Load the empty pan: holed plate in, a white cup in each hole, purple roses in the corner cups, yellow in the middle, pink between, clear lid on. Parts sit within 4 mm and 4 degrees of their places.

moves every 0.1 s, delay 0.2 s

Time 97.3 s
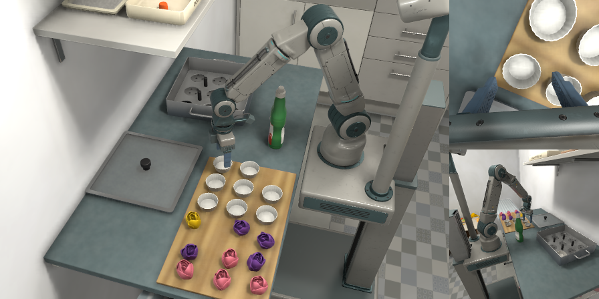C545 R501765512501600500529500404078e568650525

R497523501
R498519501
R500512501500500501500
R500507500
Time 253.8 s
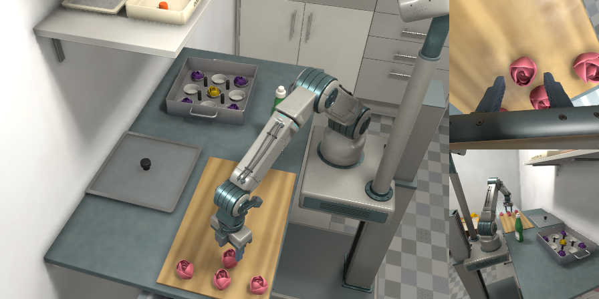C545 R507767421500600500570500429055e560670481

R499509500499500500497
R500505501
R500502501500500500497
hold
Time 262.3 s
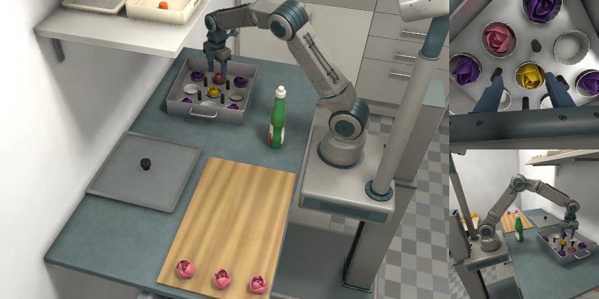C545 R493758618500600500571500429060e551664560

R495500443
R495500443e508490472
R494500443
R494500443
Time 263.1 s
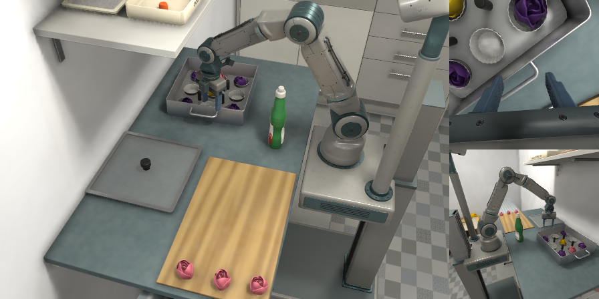C545 R489758569500600500570500429060e559654537

R494500444
R495500443499500500500
R495500443
R495500444e500502478
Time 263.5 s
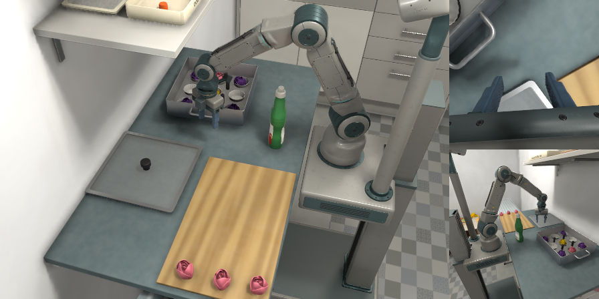C545 R487758545500600501571500429060e561652529

R495500444
R495500443
R495500443
R495501443
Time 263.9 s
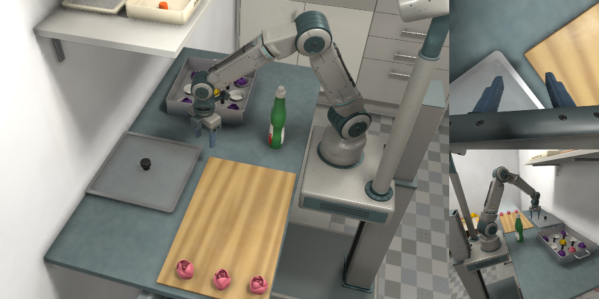C545 R485758520500600500570500429060e561653521

R495501444
R495502444
R494502444
R495503443
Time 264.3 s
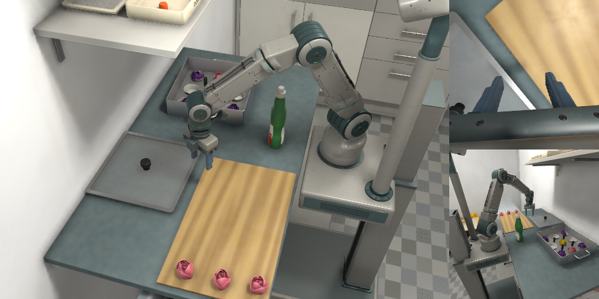C545 R484758496500600500570500429060e559656512

R495504443
R495504444e492517471
R495504444e492520470
R495505444e491522471
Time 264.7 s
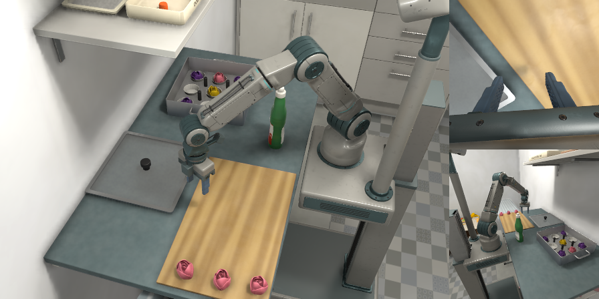C545 R482759472500600500570500429060e555662502

R495505444
R495505444
R495505443
R495505443
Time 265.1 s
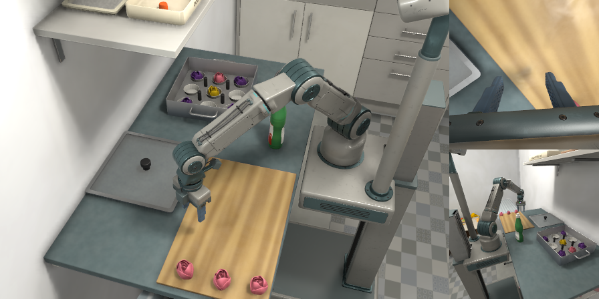C545 R480761448501600500570500429060e551671489

R495505445
R496504451
R496503458
R498501476
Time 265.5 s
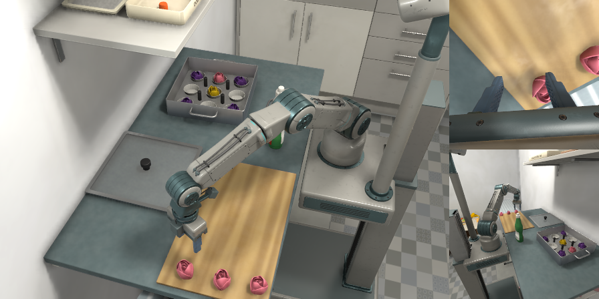C545 R478764424501600500570500429060e546687477

R499501492
hold
hold
R497507499500500501497
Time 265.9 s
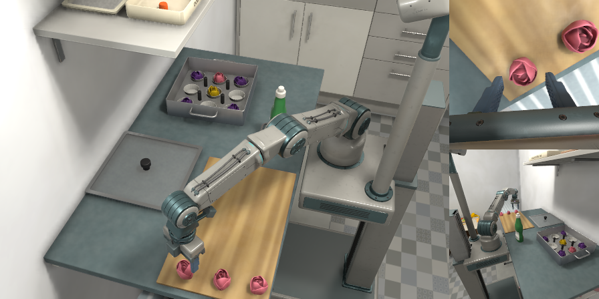C545 R477765412501600500570500429060e542699470

R495514498500500501496
R496516498
R498513499500500500497
R500508500
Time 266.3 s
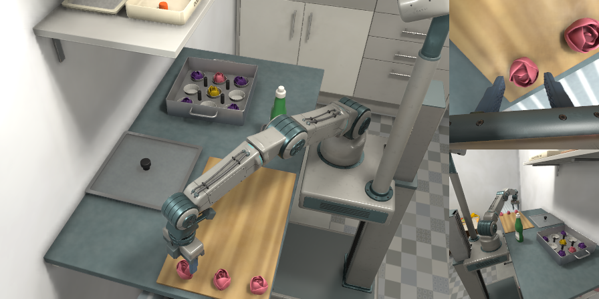C545 R476768412500600500570500429056e542701470

R500505500499500500497
hold
R500501501500500500497
hold
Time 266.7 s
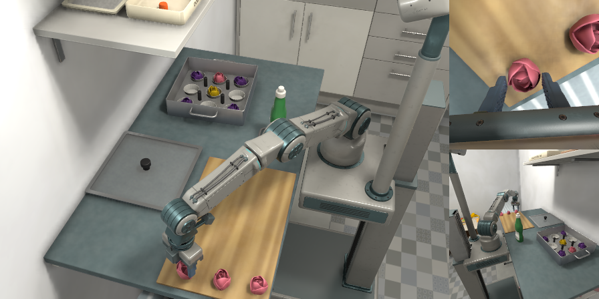C545 R475772412500600500570500429050e541703470

hold
R500500500500500500497
hold
hold
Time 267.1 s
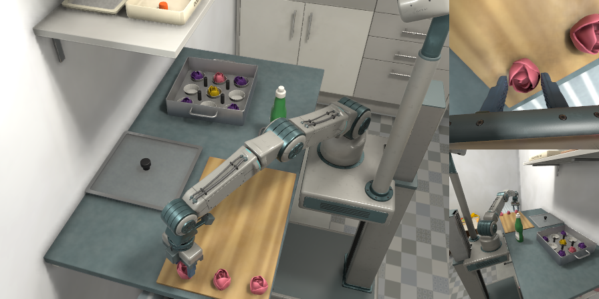C545 R475772412500600500570500429047e541703470

hold
R500500500500500500497
R500500500500500500496
hold
hold
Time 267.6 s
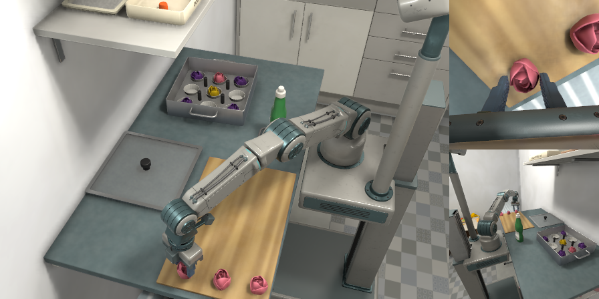C545 R475772412500600500570500429043e541703470

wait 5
R500497501
R500485501
R500470503
R500460513
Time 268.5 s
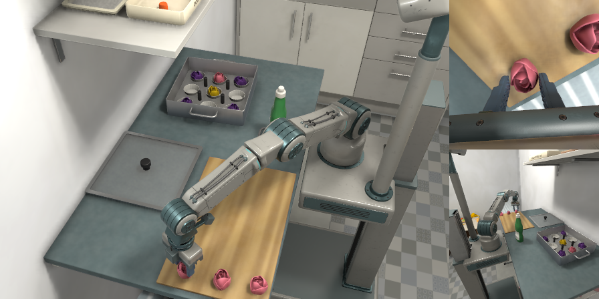C545 R475771412500600500570500429041e541703470

R499459526
R499469541
R498482551
R498493556e512460527
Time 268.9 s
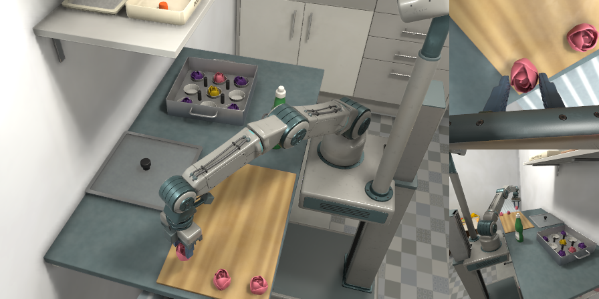C545 R475755419499600500570500429041e543694474

R498497557
R499499556
R498499557
R498500557
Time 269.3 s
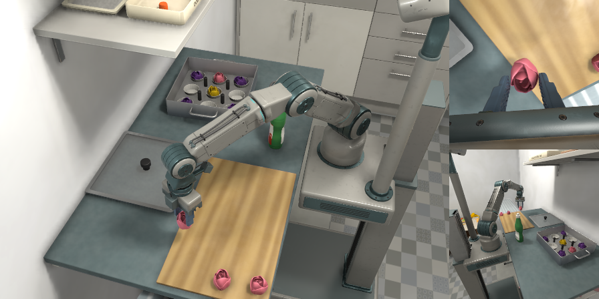C545 R474753442499600500570500429041e548676486

R498500556
R498500556
R498499557
R499499557
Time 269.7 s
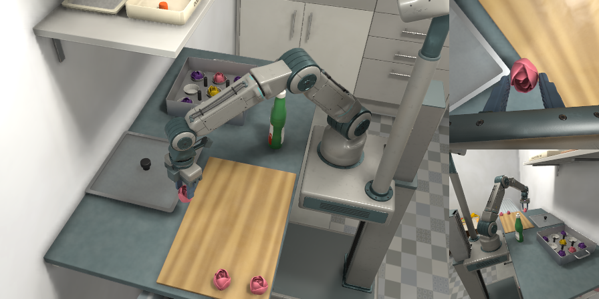C545 R473753466499600499570500429041e550667498

R499499556
R498500556
R498500556e501494518
R498500556
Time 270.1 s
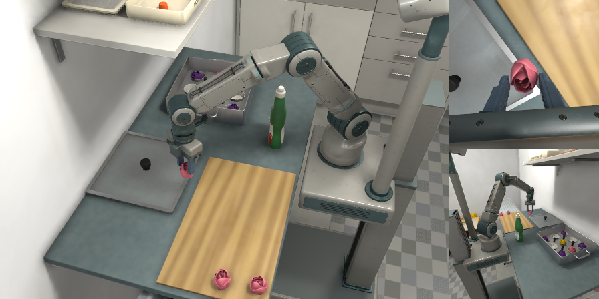C545 R472752490499600499570500429041e552661509

R499499556
R498500557
R498500557
R498499556
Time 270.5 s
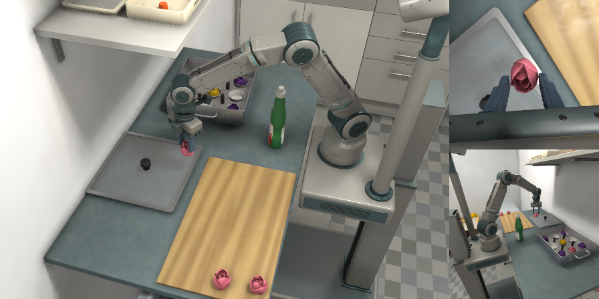C545 R471752515500600499570500429041e553659517

R499499556
R498500556
R498500556501500499500
R498500556
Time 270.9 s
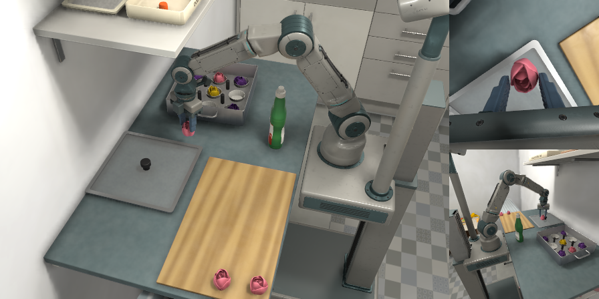C545 R470752539499600499570500429041e551658527

R499500556e491507519
R499500556e491508520
R498500556e490510522
R498500557
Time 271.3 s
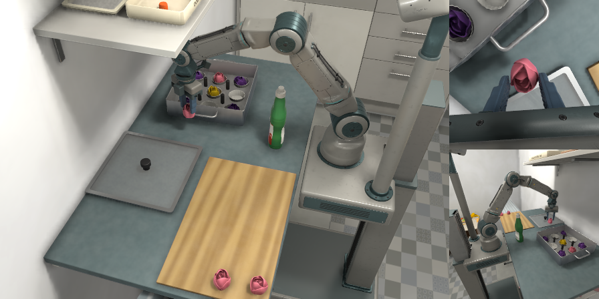C545 R469752563500600500571500429041e548661536

R498499556
R499499555
R498500556
R498500556
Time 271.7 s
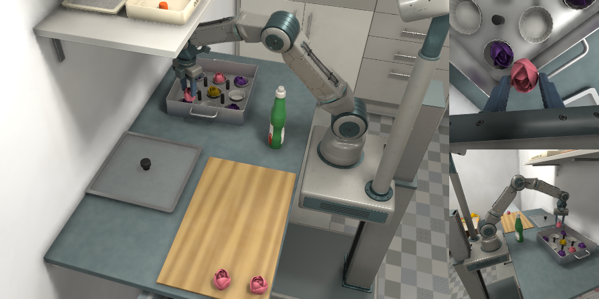C545 R468752587500600500571500429041e543666546

R498500555
R499500549
R499500541
R500500524
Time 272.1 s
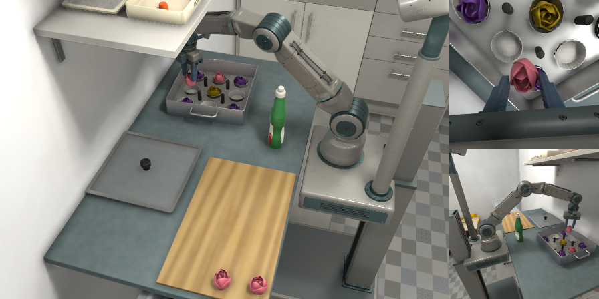C545 R467752610500600499570499429041e539674559

R500500508
hold
hold
hold
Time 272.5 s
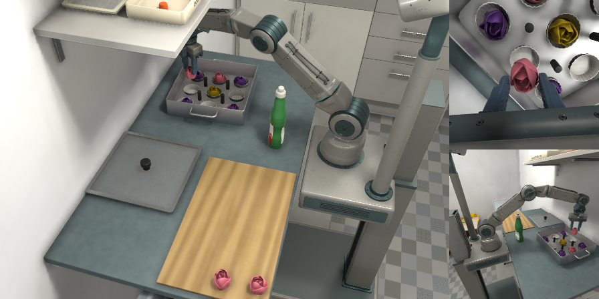C545 R467752619500600500570500429041e537680567

hold
hold
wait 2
R501513500
R501528500
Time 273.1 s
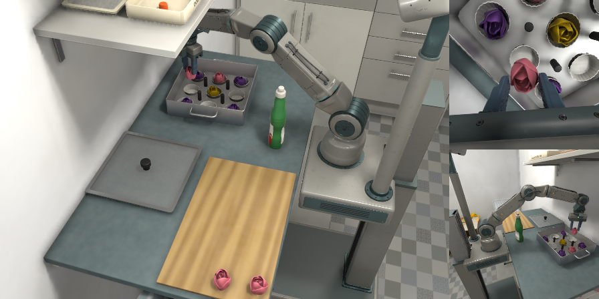C545 R467752619500600500570500429041e537680567

R500537500
R500536500e492510499
R500531500
R500524499
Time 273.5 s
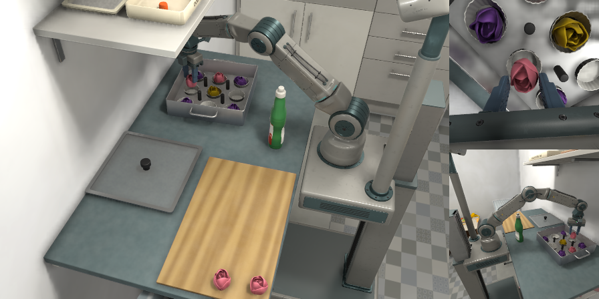C545 R467764619500600500570500429041e535682567

R500513500
R500506500500500500515
R500502500
hold
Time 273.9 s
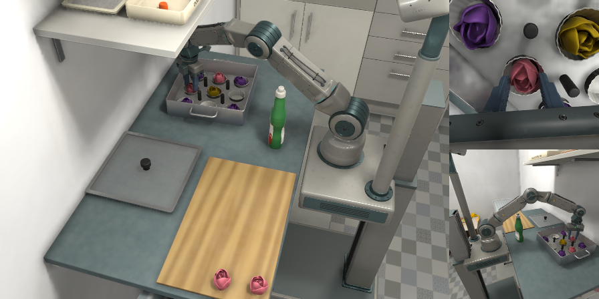C545 R467773619500600500570500429041e533685567

hold
R500496500
R500483500
R501469497
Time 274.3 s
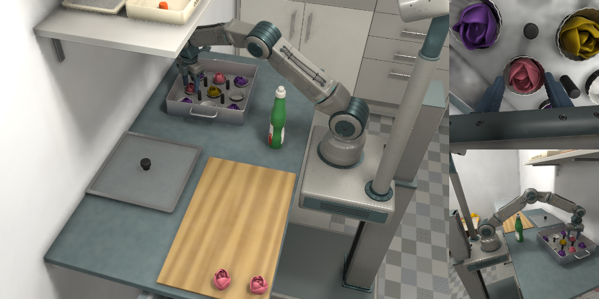C545 R467773619500600500570500429056e533685567

R504464484
R505469467
R507482454
R508493448500500500503
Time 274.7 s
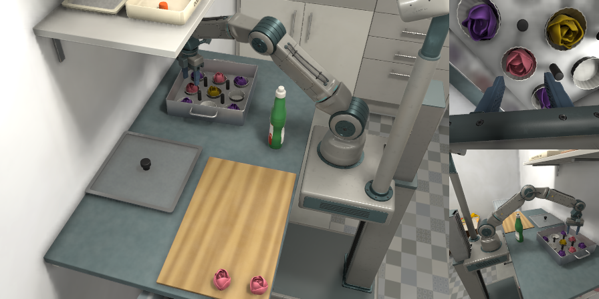C545 R468761614500600500570500429056e536680565

R509499446
R508500446
R508500446
R508500446e513484471
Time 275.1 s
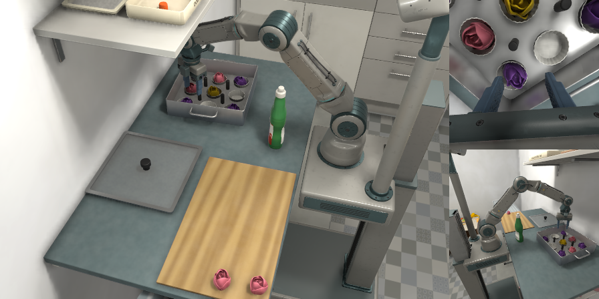C545 R472758592500600500570500429059e542668552

R509500445e513485472
R509500445e514487475
R508500446e514489477
R508500446499500500500
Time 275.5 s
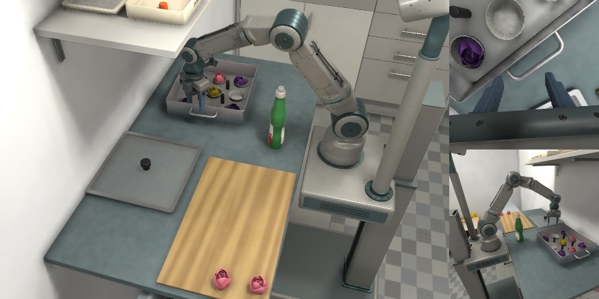C545 R475758569500600500570500429059e548661540

R508500446
R509500446
R508500446
R508500445
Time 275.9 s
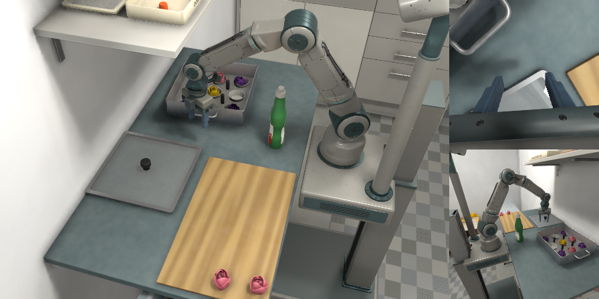C545 R479758546500600500570500429059e554656531

R508500445
R509500446
R509500446
R508500446
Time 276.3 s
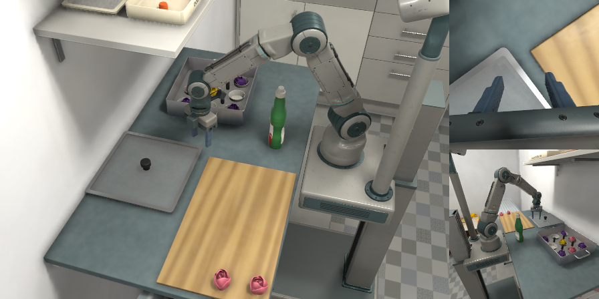C545 R483758522500600500570500429059e559654523

R508500446e505501479
R508500445
R508500445
R508501447
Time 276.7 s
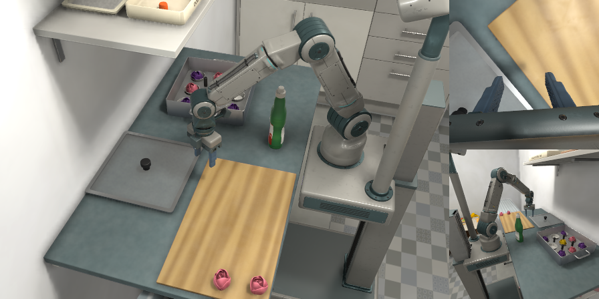C545 R487758499500600500570500429059e561654515

R509502447
R509502445
R508503445
R508504446
